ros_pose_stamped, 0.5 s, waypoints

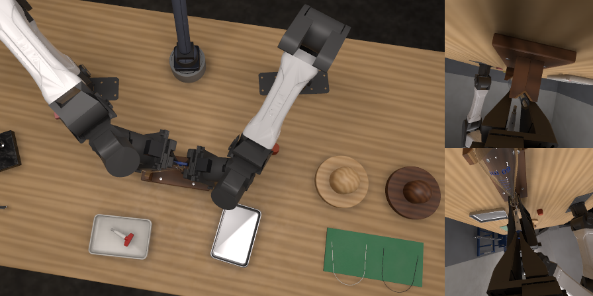R 304 -28 148, 15 73 -66, -98 21 0, 5. L 309 -5 57, -18 -88 -45, 98 -20 0, 18. Camera 440 78 914, -21 1 -98, 4 100 0
right_pose: {position: {x: 0.3037, y: -0.0284, z: 0.1482}, orientation: {x: -0.575, y: 0.708, z: 0.259, w: 0.317}}
right_gripper: {position: 0.0047}
left_pose: {position: {x: 0.3087, y: -0.0052, z: 0.0571}, orientation: {x: 0.657, y: 0.540, z: -0.408, w: 0.333}}
left_gripper: {position: 0.0178}

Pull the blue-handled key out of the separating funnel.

right_pose: {position: {x: 0.3026, y: -0.0292, z: 0.1474}, orientation: {x: -0.575, y: 0.709, z: 0.259, w: 0.315}}
right_gripper: {position: 0.0000}
left_pose: {position: {x: 0.3086, y: -0.0053, z: 0.0572}, orientation: {x: 0.656, y: 0.540, z: -0.409, w: 0.333}}
left_gripper: {position: 0.0458}
